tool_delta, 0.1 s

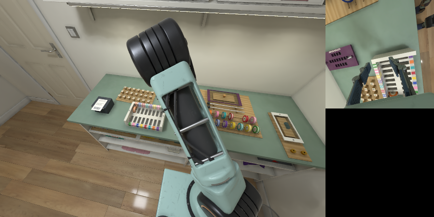R 18 621 522, 4 98 19, -19 20 -96, 66. Base. Camera 1563, 0 78 63, 100 0 0

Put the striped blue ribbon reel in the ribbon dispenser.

R553498502496500501500 B500500500
